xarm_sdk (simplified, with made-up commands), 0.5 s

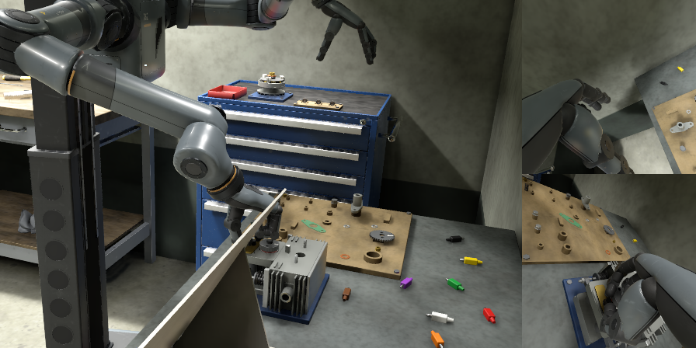R 446 -488 76, 3 5 -100, 86 50 5, 1, tips 16 34 107, 25 59 108, 6 44 71, -13 40 62. L 606 -13 363, 0 0 -100, -100 0 0, 96, tips 17 13 122, 29 -106 123, 6 -107 125, -18 -107 121. Base. Camera 524 -1417 522, -7 95 -32, 99 9 4
right.set_servo_cartesian([446.1, -487.6, 75.6, 177.0, -1.7, 120.1])
right.set_gripper_position(7)
right.move_thumb(16.3, 34.1, 107.2)
right.move_index(25.0, 58.5, 108.4)
right.move_middle(5.6, 44.3, 70.7)
right.move_ring(-13.2, 40.2, 62.5)
left.set_servo_cartesian([606.2, -12.9, 362.7, 180.0, 0.1, -90.0])
left.set_gripper_position(850)
left.move_thumb(16.9, 12.6, 122.0)
left.move_index(29.1, -106.0, 123.5)
left.move_middle(5.6, -106.9, 124.6)
left.move_ring(-18.0, -107.0, 121.0)
base.move(0.0, 0.0, 0.0)

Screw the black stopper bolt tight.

right.set_servo_cartesian([445.8, -486.1, 77.1, 177.3, -1.6, 158.1])
right.set_gripper_position(27)
right.move_thumb(17.4, 32.5, 107.2)
right.move_index(25.1, 60.1, 108.5)
right.move_middle(5.6, 44.3, 73.2)
right.move_ring(-13.2, 40.2, 65.1)
left.set_servo_cartesian([606.1, -12.3, 363.0, 180.0, 0.0, -90.0])
